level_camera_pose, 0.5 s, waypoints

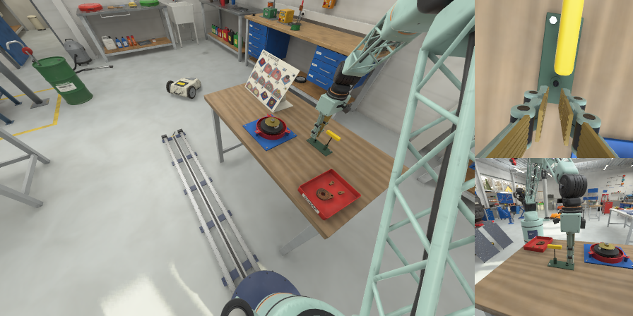R 460 635 688, -1 100 0, -86 -1 -52, 18. Base. Camera 696, 0 78 62, 100 0 0
R615659422499600500414499448018 B500500500

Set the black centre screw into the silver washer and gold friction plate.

R617661418500600500414500449018
